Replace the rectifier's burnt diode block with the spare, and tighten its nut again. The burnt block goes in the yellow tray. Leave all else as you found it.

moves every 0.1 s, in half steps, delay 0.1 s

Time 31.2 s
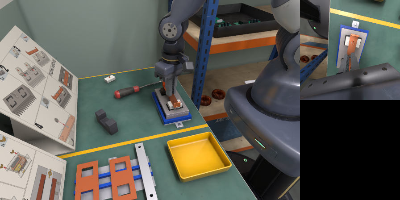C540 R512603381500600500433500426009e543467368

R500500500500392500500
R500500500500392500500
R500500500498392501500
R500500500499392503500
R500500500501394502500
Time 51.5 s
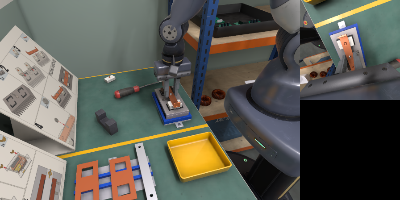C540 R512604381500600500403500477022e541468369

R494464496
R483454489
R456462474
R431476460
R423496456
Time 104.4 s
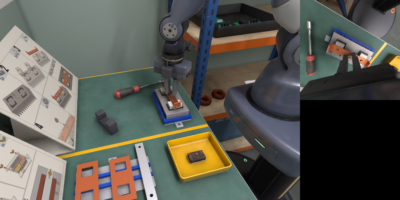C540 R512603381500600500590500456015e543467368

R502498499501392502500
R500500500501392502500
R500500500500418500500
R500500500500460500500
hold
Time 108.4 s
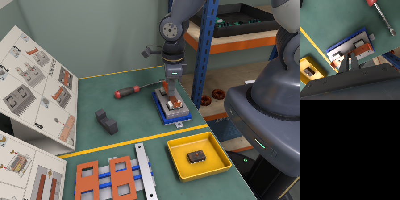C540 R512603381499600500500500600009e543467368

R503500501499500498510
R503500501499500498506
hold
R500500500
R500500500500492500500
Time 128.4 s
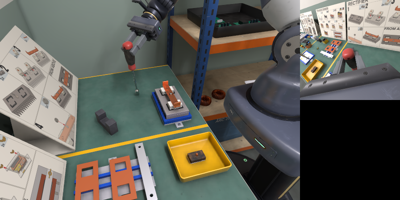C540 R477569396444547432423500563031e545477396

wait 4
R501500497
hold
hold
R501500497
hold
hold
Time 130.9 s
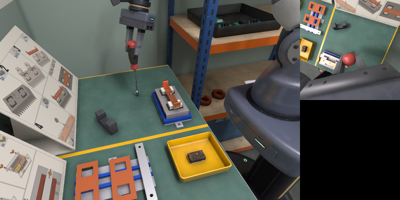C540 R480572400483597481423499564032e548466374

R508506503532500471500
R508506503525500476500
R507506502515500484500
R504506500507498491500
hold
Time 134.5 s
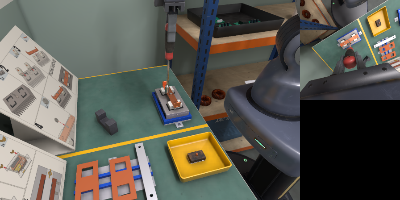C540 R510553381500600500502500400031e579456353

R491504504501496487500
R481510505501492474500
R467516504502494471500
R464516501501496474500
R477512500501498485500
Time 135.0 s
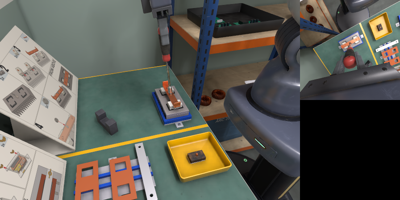C540 R505556382517599501506500400031e567457357

R494508500
R506504500501502502500
R511504500500504500500
R513504495500506500500
R514504492
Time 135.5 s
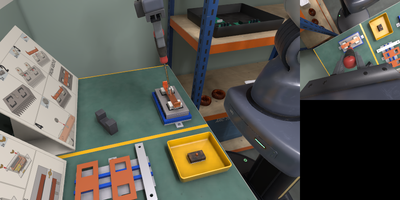C540 R504557382520598501504501400031e562458358

R513504501499502498500
R511500513498502501500
R521498509500504506500
R530496499503504514500
R533496498504506516500
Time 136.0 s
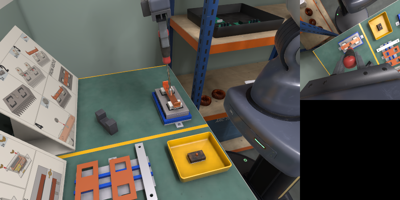C540 R508557382513599500501500400031e569457357

R528498500501508515500
R518500502500502511500
R509500501501494508500
hold
hold
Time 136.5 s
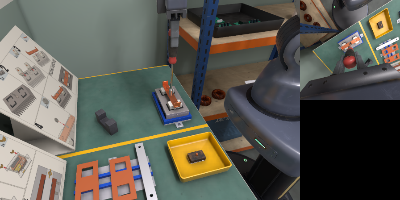C540 R513557382503600500501500400031e577456354

hold
R499498503501512502500
R499498503501528502500
R498498501503546501500
R500498500503560501500
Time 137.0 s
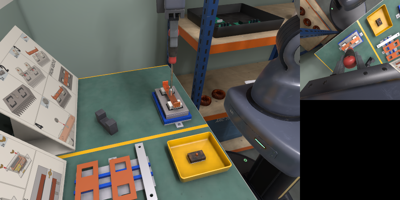C540 R513557382503600499487500401031e577456354

R501498502503566501500
R499498503503566501500
R499498503502566499500
R499498503502568499500
R501498502503568501500
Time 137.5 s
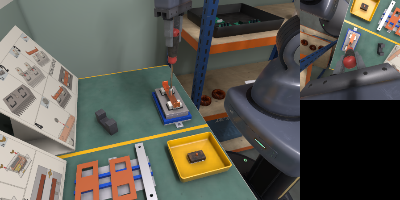C540 R513557382503600498429500430031e577456354

R501498502503568501500
R501498504502568499500
R501498502502568499500
R501498502504570499500
R501498502502566499500
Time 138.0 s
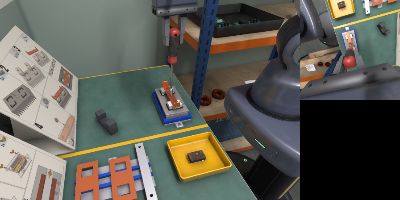C540 R512557382501600497403500477031e578456354

R501498502502542499500
R501498502502518499500
hold
hold
R501498502500528500500
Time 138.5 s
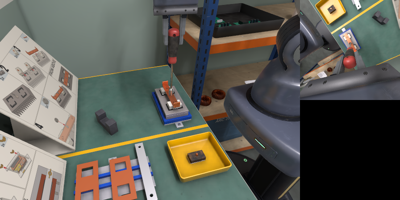C540 R512557382500600498400500500031e578456354

R501498502499548498500
R501498502501556497500
R501498502502554499500
R501498502500536500500
R501498502500516500500
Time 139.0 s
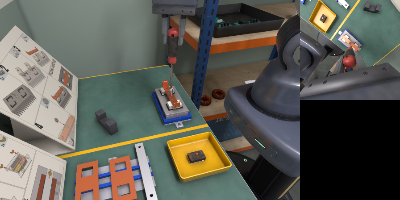C540 R512557382499600498406500535033e578456354

hold
hold
R500498500499488498500
R500498500500472500500
R502494499500476500500
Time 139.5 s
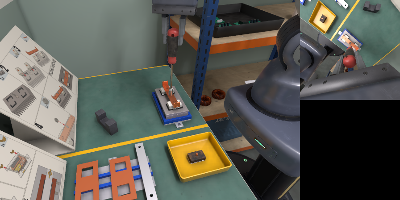C540 R512557382500600498405501531032e578456354

R502490499
R502490499
R501490502
hold
hold
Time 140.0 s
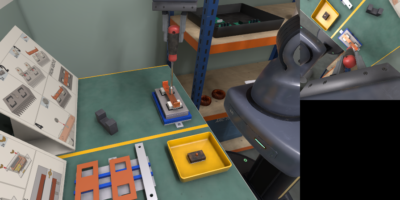C540 R513555382500600498403501524032e579456353

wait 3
R501478502500506500500
R501460508500512500500
R498460533500520500500
R496470562500528500500
R494484586500534500500
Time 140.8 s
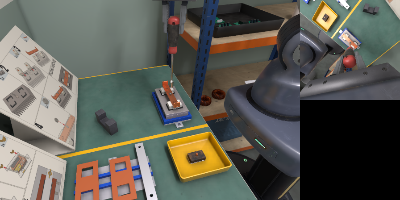C540 R512548387500600497406501535032e580456354

R495494598500536500500
R494500603502538499500
R496502602502538499500
R496506596502536499500
R495516588500536500500
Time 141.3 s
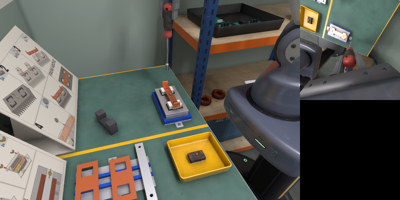C540 R511547411499600497422501562032e571457362

R497544559500534500500
R499570532502534499500
R501586513502534499500
R501586502500532500500
R501566497500520500500
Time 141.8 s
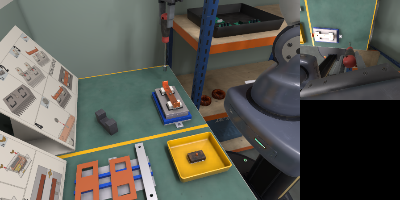C540 R511561425499600498446501584032e562461373

R501542497
R501524497
R499514498
R500506500
hold
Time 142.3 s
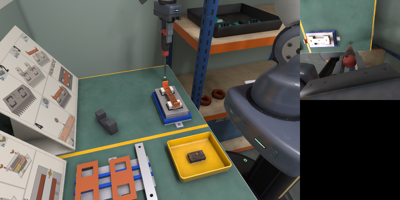C540 R511572425498600498453501589032e558463377

hold
hold
R489504494502500499507
R475506484
R451510472
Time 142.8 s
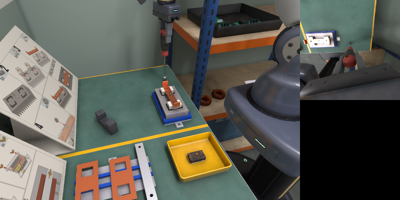C540 R509572424499600499453500589033e558463377

R435516463
R426526458
R423534456
R426546458500500500507
R427554459
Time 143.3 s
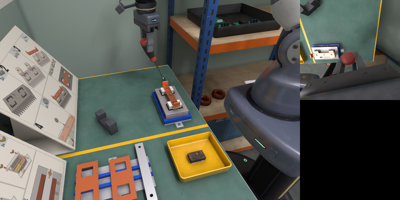C540 R491577414499600499454501589032e548467377

R435562463
R440568465
R448576471500500500500
R454582475
R462586478
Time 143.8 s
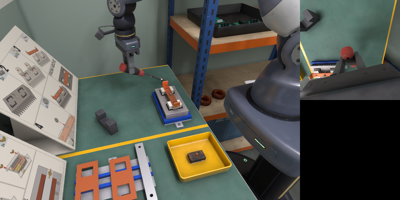C540 R472597405500600499454501589032e527481378

R471586481
R482574487
R489558494502500499500
R494538496
R499522496
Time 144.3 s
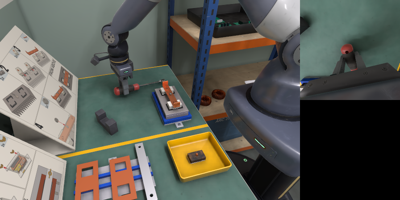C540 R467615402501600500454500589032e517492380

R499508498
R500502500499500503500
hold
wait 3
R504498499
hold
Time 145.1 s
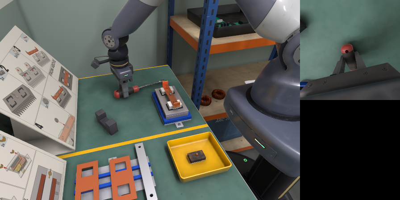C540 R467617402500600500454500589032e516493380

hold
hold
R502498499500500500512
hold
hold
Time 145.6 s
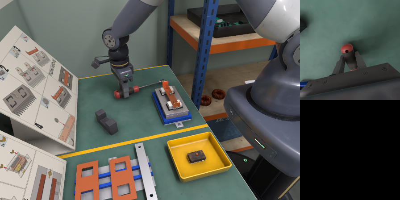C540 R467616402500600500454500589038e516493380

hold
R503492501
R503478501
R502452499
R500424500
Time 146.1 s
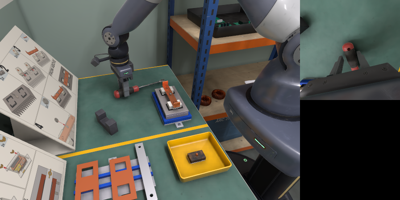C540 R468613402500600500454500589044e517492380

R506404498
R517398494
R531400486
R546410480
R550430479
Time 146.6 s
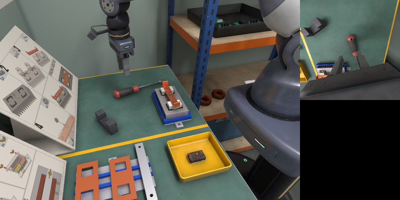C540 R472588400499600500454500589044e530477375

R542452482
R527474487
R513490495
hold
hold
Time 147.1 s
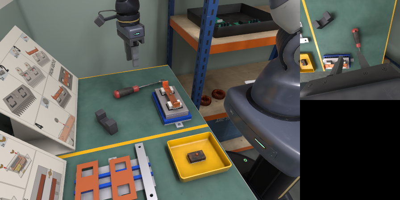C540 R480579396500600500454500589044e541469370

hold
hold
hold
hold
hold
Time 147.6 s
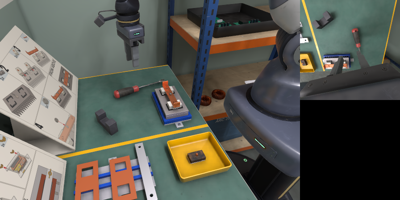C540 R480579396500600500454500589044e541469370

hold
hold
hold
hold
hold
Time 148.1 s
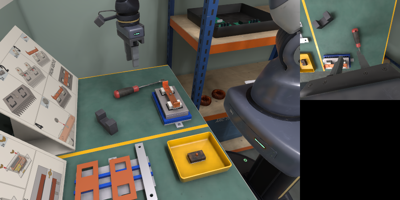C540 R480579396500600500454500589044e540469370

done
